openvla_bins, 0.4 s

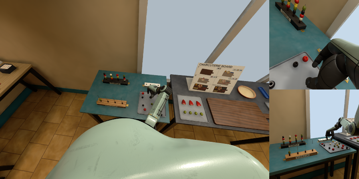R 150 53 973, -14 60 79, -32 -78 53, 19, tips 19 30 148, 20 83 150, 8 53 89, -13 48 79. Base. Camera 927, 0 -56 -83

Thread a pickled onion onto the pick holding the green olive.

150 141 156 128 128 128 42 128 128 128 128 128 128 128 128 128 128 128 128 128 128 128
